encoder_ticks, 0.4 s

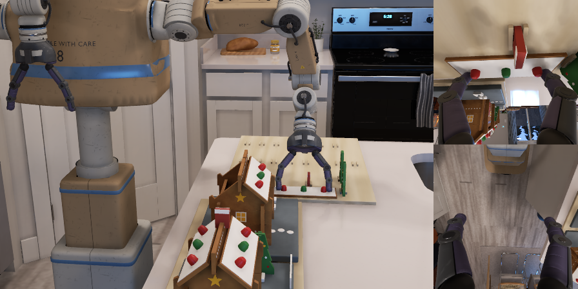R joints 126 -13 -106 79 -73 39 92, 347 7 290, 0 0 -100, 0 100 0, 126, tips 0 -74 146, 0 74 147. L joints 133 78 112 96 59 -2 6, 147 615 31, 56 0 -83, 0 100 0, 113, tips 0 66 147, 0 -64 147. Torso joints 651. Base. Camera 1588 587 604, -94 -13 -30, -13 99 -2
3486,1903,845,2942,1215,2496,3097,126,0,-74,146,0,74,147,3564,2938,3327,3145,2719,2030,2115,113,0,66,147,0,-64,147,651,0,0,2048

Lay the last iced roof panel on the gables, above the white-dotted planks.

3486,1904,845,2943,1215,2495,3097,126,0,-74,146,0,74,147,3562,2929,3319,3154,2728,2027,2116,99,0,56,148,0,-50,149,651,0,0,2048
